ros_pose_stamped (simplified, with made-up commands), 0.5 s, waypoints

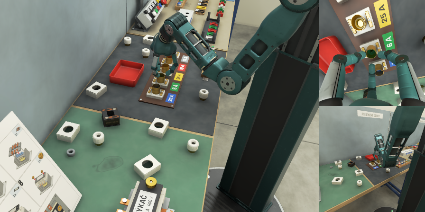R 102 -420 72, 0 0 -100, 34 94 0, 34, tips 0 -26 152, 22 13 152, -21 12 152. Base. Camera 914 274 749, -60 -50 -62, -69 72 8
pose: {position: {x: 0.1020, y: -0.4199, z: 0.0715}, orientation: {x: -0.174, y: -0.985, z: 0.002, w: 0.000}}
gripper: {position: 0.0339}
thumb: {thumb_x: 0.0000, thumb_y: -0.0257, thumb_z: 0.1520}
index: {index_x: 0.0225, index_y: 0.0130, index_z: 0.1525}
middle: {middle_x: -0.0209, middle_y: 0.0120, middle_z: 0.1519}
base: {forward: 0.0000, left: 0.0000, turn_left: 0.000}

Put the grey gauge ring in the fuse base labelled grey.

pose: {position: {x: 0.2452, y: -0.2799, z: 0.0893}, orientation: {x: -0.076, y: -0.997, z: -0.001, w: -0.002}}
gripper: {position: 0.0365}
thumb: {thumb_x: 0.0000, thumb_y: -0.0261, thumb_z: 0.1520}
index: {index_x: 0.0234, index_y: 0.0132, index_z: 0.1525}
middle: {middle_x: -0.0230, middle_y: 0.0136, middle_z: 0.1527}
base: {forward: -0.0001, left: 0.0000, turn_left: 0.000}
